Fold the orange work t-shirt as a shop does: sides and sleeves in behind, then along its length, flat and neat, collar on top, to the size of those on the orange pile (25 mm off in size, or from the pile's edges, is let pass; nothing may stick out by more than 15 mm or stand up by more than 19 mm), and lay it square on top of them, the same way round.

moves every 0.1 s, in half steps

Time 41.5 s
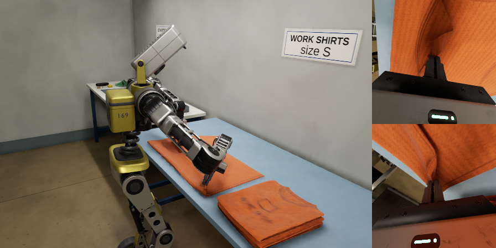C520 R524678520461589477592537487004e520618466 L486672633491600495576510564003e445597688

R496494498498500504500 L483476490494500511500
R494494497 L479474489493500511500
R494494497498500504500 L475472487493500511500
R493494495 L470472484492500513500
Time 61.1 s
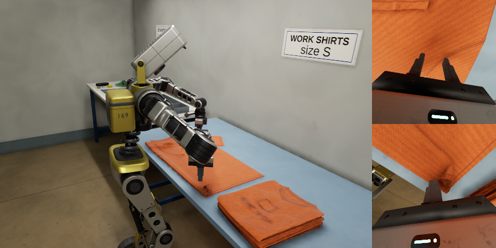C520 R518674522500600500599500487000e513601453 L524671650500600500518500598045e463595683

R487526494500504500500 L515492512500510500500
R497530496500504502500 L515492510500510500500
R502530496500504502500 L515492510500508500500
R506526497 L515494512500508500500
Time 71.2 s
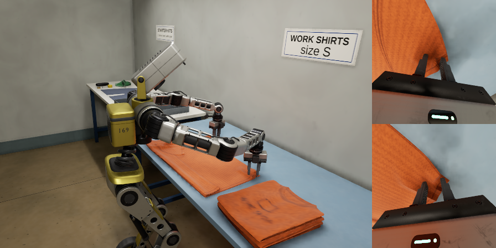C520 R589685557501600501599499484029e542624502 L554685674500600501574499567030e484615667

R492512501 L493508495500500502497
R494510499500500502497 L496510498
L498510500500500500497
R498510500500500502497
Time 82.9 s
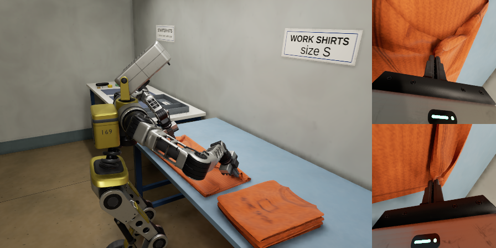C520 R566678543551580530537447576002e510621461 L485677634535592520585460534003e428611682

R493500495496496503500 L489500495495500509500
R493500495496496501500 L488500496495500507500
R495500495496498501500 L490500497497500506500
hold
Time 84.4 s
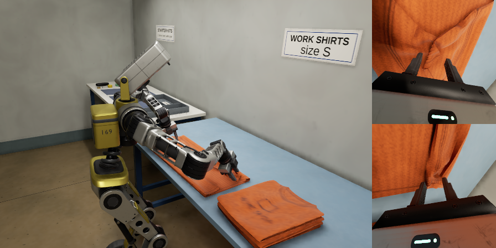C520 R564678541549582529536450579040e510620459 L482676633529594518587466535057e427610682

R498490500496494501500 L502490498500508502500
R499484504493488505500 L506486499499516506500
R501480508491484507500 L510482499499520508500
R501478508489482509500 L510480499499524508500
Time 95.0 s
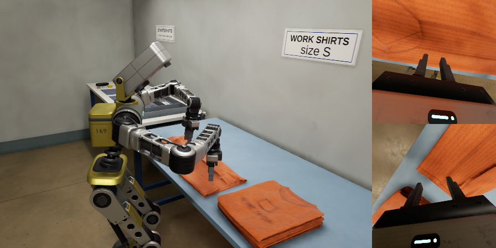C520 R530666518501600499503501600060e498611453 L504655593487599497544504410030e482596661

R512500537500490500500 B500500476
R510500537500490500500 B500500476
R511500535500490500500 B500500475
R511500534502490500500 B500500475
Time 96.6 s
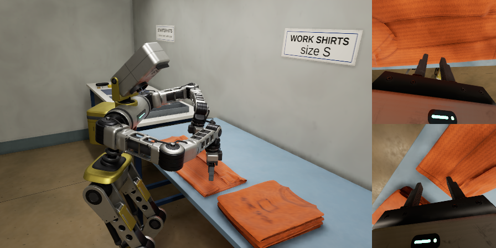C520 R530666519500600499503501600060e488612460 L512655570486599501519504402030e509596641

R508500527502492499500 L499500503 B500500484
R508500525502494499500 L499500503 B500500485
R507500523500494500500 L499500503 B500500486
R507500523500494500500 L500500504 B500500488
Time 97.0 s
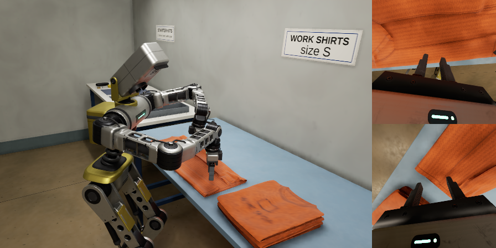C520 R530666519500600500503500600060e487612461 L513655567487599502515504401030e513596638

R507500521500494500500 L500500504500498500500 B500500489
R506500520500494500500 L499500503 B500500490
R504500516500496500500 L499500503 B500500491
R503500514500496500500 L499500503 B500500492
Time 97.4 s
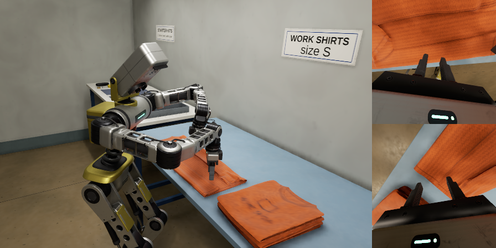C520 R530666520500600500502500600060e486612463 L513655565487599502513504401030e515596636

R503500514 L500500504500498500500 B500500494
R504500511500498500500 L500500504 B500500496
R503500510500498500500 L499500505 B500500497
R502500508500498500500
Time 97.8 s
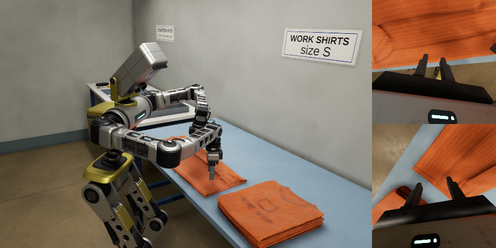C520 R531666521500600500501500600060e486612465 L513655565487599502513504401030e516596636

R501500506 L499500503500498500500
R502500503500498500500 L500500504
R501500502
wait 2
E506500
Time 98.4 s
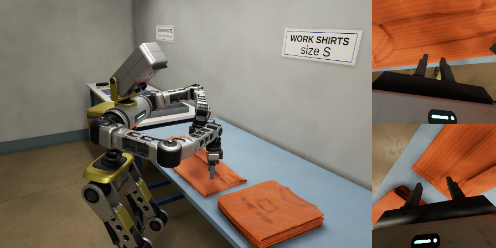C520 R531666522500600500500500600060e486612465 L513655565487599502513504401030e515596636

E527502
E558505
E589508
E606509
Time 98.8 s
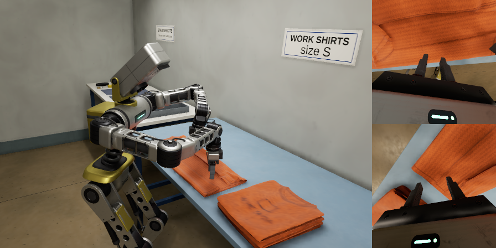C520 R531666522500600500500500600060e486612465 L513655565487599502513504401030e515596636

E603509
E580507
hold
hold
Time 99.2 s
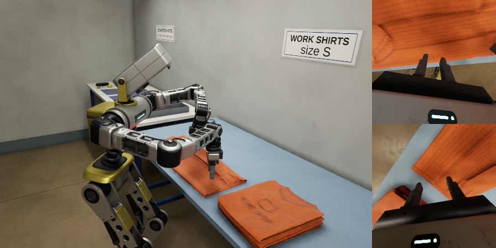C520 R531666522500600500500500600060e486612465 L513655565487599502513504401030e515596636

hold
hold
hold
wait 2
R498502498500502500497 L516502497500494500528
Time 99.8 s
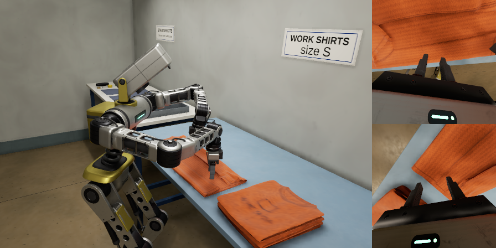C520 R531666522500600500500500600060e486612465 L513655565487599502513504401030e515596636

R498504496 L533502494500488498500
R496504496500502500500 L541504493502484498500
R496504496500504500500 L545504491502480498500
R494506494500506500500 L549504490500478498500
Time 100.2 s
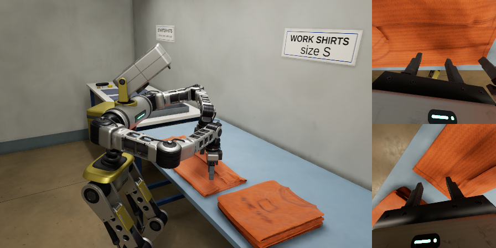C520 R530667521500600500502500600057e486612464 L521656564487599501525504403058e516597634

R495506492 L553506488500478496500
R495506492500504500500 L553508486502476496500
R494506494500506500500 L555508484502474496500e510498475
R494508494500506500500 L557510484500474496500e510496473
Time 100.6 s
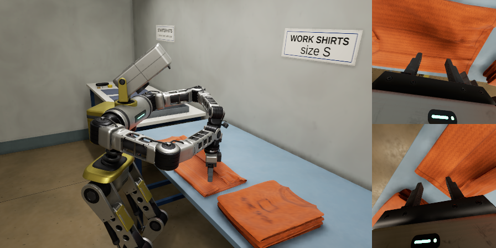C520 R529668519500600500506500600057e484613463 L533658561489599500542505410058e518597630

R495508492500506500500 L558510482500474496500
R495506492500506500500 L554514480502472496500
R495506492500506500500 L554514480502470496500
R493506491500506500500 L554514480500470496500
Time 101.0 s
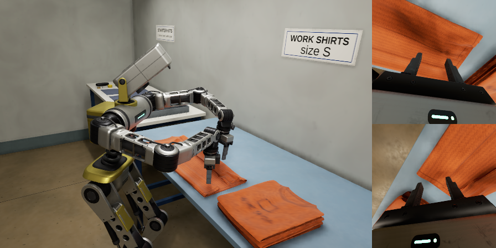C520 R528670517500600500511500599057e483614461 L545660557492600500561505421058e521598623

R493508491500506500500 L552516478500472496500
R495508490500506500500 L548518476502472496500
R495508490500506500500 L544518475502470496500
R493506491500506500500 L542518477500472496500
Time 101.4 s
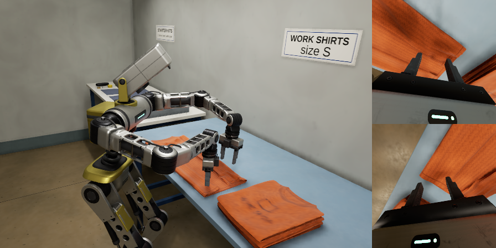C520 R527671515500600500516500599057e482615459 L556664552494600499577504436058e523601614

R492506493500506500500 L540518477500472494500
R495508492500506502500 L536520477502472496500e503504456
R495508492500506502500 L532522476502474496500
R495506492500506500500 L528518476500476496500
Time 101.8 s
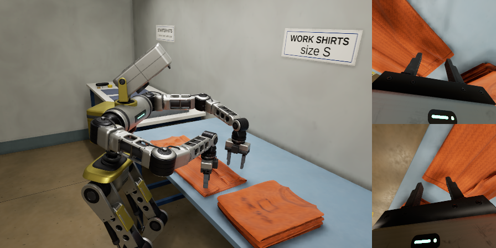C520 R525673514500600500520500598057e481616457 L564669546497600499589503454058e523603604

R494504494500506500500 L524518478500478496500
R496504494500504500500 L524518478500480496500
R496506494500504500500 L520518479500480498500
R496506496 L515516483500482498500
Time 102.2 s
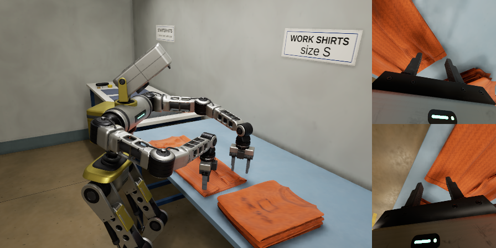C520 R524674512500600500524500597057e480616455 L569673542499600500595501469058e523606596

R496504496500504500500 L513512487502486498500
L507508492
L502502496500498498500
L500500500
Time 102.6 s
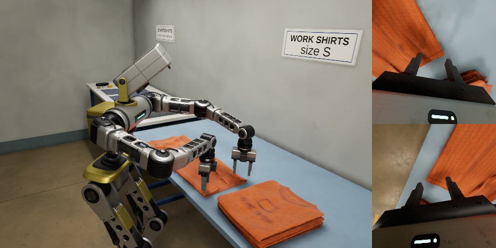C520 R524674511500600500526500597057e479616455 L570674540500600500597500475058e523607592

hold
hold
R500506500502500500500 L502506500500500502500
R498514500 L504514500
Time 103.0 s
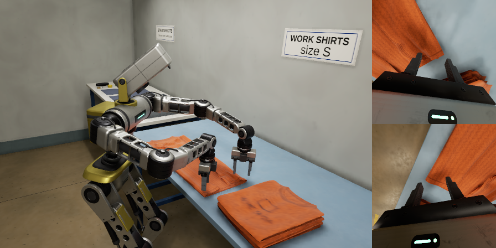C520 R524675512500600500525500597057e479617455 L571675540500600500597500475058e523608592

R498520498502498498500 L502520498500500502500
R498524498502498498500 L502522500502500502500
R498524498504500498500 L504524500502500504500
R498524498 L504524500
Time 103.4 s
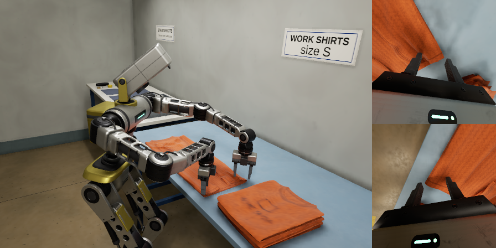C520 R523680511501600502525498597057e478619454 L571680540497600501597503475058e522611589

R498520498502500500500 L502522498
R500516498502500500500 L502518500500500502500
hold
R500504500
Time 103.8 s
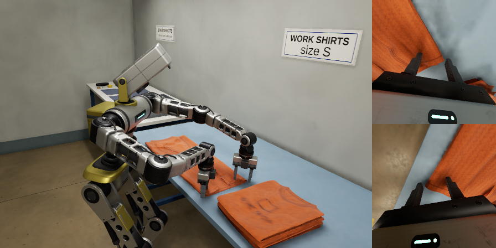C520 R523683511501600504525496597057e477621453 L572683540496600501597504475058e521614586

hold
hold
L502502500
R500502500 L500504500
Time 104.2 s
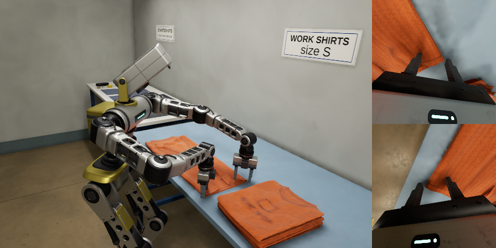C520 R523683511501600504525496597057e477621453 L572683540496600501597504475058e521614586

R500506500 L500506500
R500508502
R500506502 L500504500
R500506500 L498504500
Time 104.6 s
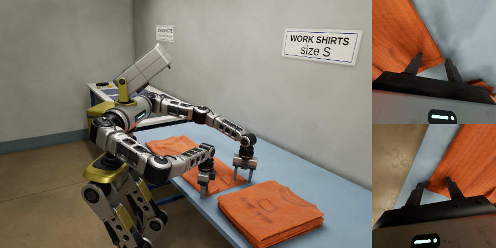C520 R523685511501600504525496597057e477622454 L572684540496600501597504475058e521614586

R500508498 L500506500
L500506500
hold
R500506500 L500504500
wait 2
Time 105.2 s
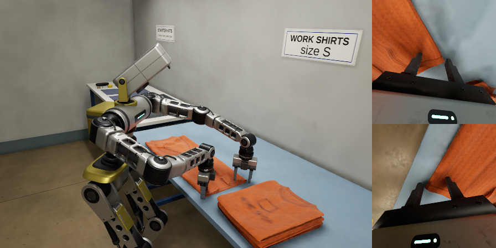C520 R523685511501600504525496597057e477622454 L572685540496600501597504475058e521615586

R500506502498500500497 L498504500500502500497
R502506504 L496504502
R502506506498500502497 L494504502500500498497
R501506508 L492504503
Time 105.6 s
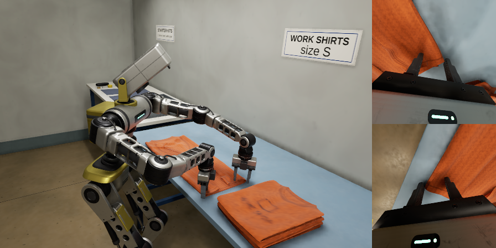C520 R523685512501600504525496597051e478622454 L571685540496600501597504475052e521614587

R501506510500500500497 L490504503500500500497
R501506510 L490506503
R501506508498500500497 L490506503500500500497
R503506508498500502500 L490506503
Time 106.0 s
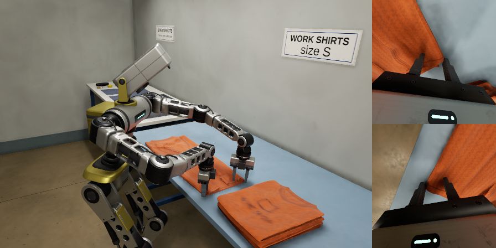C520 R524685514502600504525495597044e478622456 L569685540497600501597503475045e522614591

R503506510500500502497 L490506503500500500497
R501506510 L490506503
R501506508498500500497 L490508503500500500497
R501506508 L490508503
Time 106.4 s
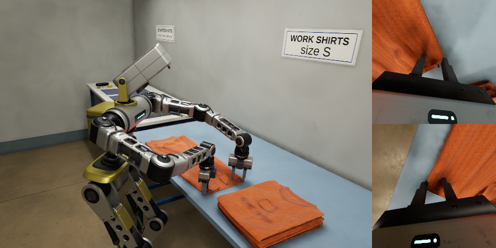C520 R525685516501600504525495597038e479622457 L567685541497600500597503475039e522613594

R501508508498500500497 L492508503502500502497
hold
R500508500500500502497 L498508500500500500497
hold
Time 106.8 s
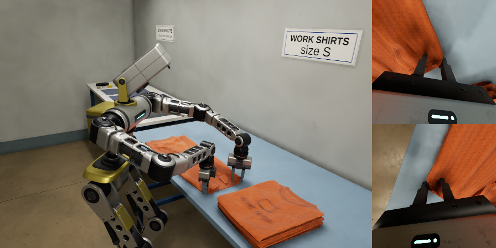C520 R525685517502600504525495597032e480622458 L566685541496600501597504475033e522613594

R498508498498500502497 L500508500500500500497
hold
R498508496498500500497 L500508502500500500497
hold
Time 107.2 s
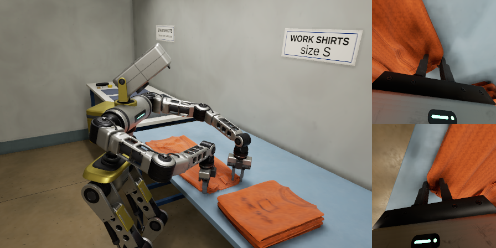C520 R525685518502600504525495597027e480622458 L565685541496600501597504475027e522613594

R498508496498500502497 L502508500500500500497
hold
R500508496498500502497 L500508500500500498497
hold
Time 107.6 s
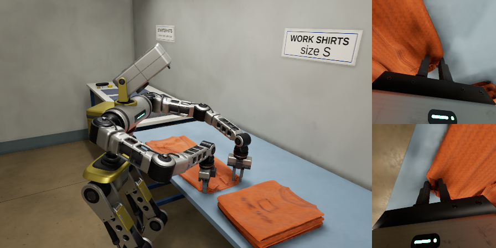C520 R525685518502600504524495597022e480622458 L565685541496600500597504475022e522613595

R500508496498500502497 L502508500500500500497
hold
R498508496498500500497 L500508500502500500497
hold
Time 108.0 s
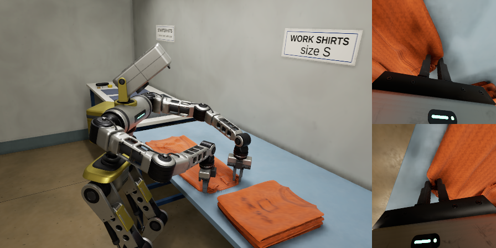C520 R525685518502600504524496597017e480622458 L566685541496600501597504475017e522613594

R500508496500500502497 L500508500500500500497
hold
R498508496498502502497 L500508502500500500497
hold
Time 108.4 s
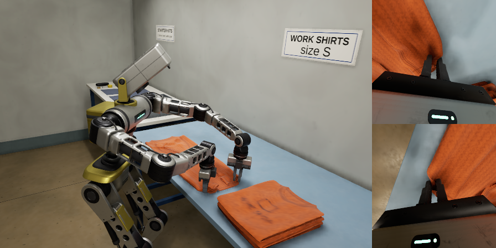C520 R525685518501600505525495597013e480623458 L565685541496600501597504475012e522613594

R500508496498500500497 L502508500500500500497
hold
R500510496498500502497 L500508500500500500497
hold
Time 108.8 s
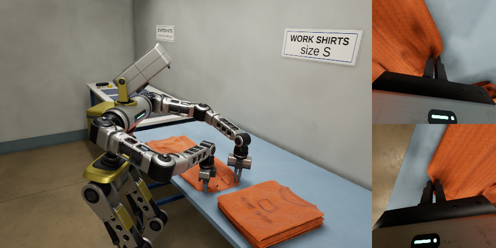C520 R525685518501600504525495597008e480622458 L565685541496600500597504475005e522613594

hold
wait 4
R498508496
R498500498498498500500 L500500502500502498500
R498490498 L500490502500504498500
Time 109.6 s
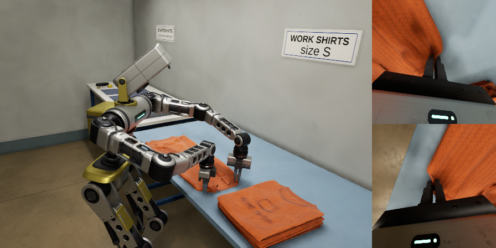C520 R525684517501600504524496597007e480622458 L565684541497600500596503474005e522613595

R500480500496496500500 L500480502498504498500
R500472502496496500495 L498470502496506498500
R498468502498496500500 L498468504496506498500
R500466502498496500500 L498468504498506498500
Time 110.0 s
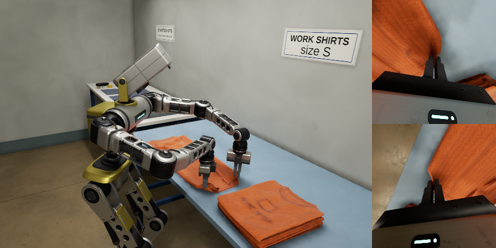C520 R524678518501600502521498598005e481619459 L565678542499600498595501470005e523610599

R500464502496494500500 L498464502498506496500
R500462504496494498500 L500462502496508496500
R498462502496494498500 L500462502496508498500
R500460500496494500500 L500458500496508498500
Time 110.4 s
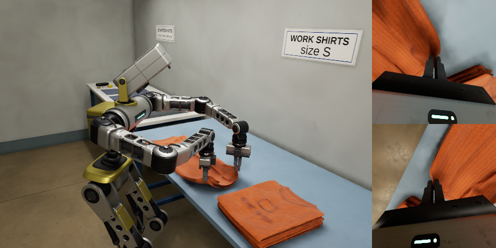C520 R524670518503600499517501599005e482615459 L565670542501600496594498465005e523606603

R500458502496494500500e504484502 L498458500496508496500e501472516
R500456502496494500500e506476504 L498456500496508496500
R500456500496492500500 L500456502496508496500
R500454500496492500500 L500454500496508496500
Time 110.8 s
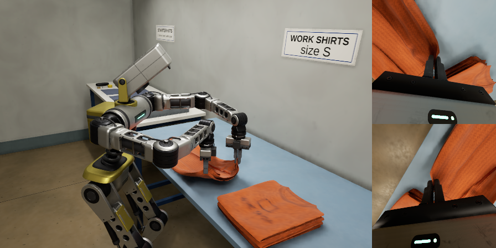C520 R524660518503600496511503599005e483609460 L565660543504600493591493459005e523601606

R500454500494492500500 L500454498496508496500
R500452500494494500500 L500454498496510496500
R502454500496494500500 L500454500496510496500
R500454500496492500500 L500454500496508496500
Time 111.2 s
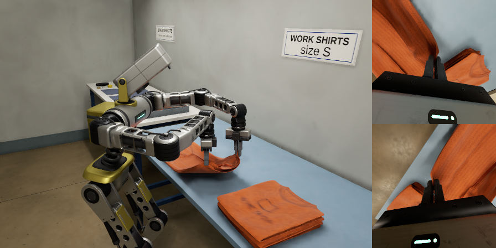C520 R524649518504600493507507600005e484603461 L565650542507599490588489453005e523596609

R500454500496492498500 L500454498494508496500
R500454498496492498500e500462504 L500452498494508496500
R500454498496494500500e499452508 L500454500496510496500
R502456498496494500500e498458506 L500456498496510496500
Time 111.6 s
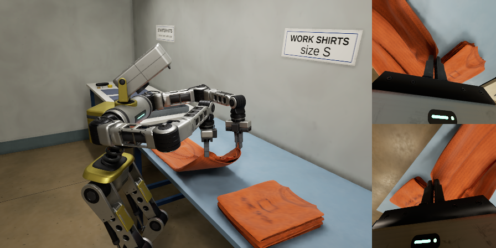C520 R524639518506599490501510600005e484595462 L565639542510598486584484448005e522593611

R502458500496494500500e497456510 L502458498496508498500
R500458500496494500500e495454510 L502458498496506498500
R500460500496494500500e493460508 L500460500496508496500
R500462498496494498500e493462508 L500462500496508496500
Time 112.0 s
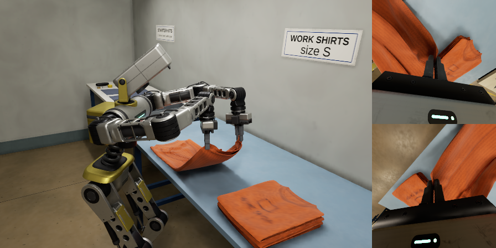C520 R525630518506599488497512599005e483586464 L565630542511598482580480443005e521589612

R500464498496494498500e491460507 L500464500498506496500
R500466500496494500500e493466510 L500466498498506496500
R500468500496494500500e495476510 L500468498498506498500
R502472500e493474508 L500472500496506498500
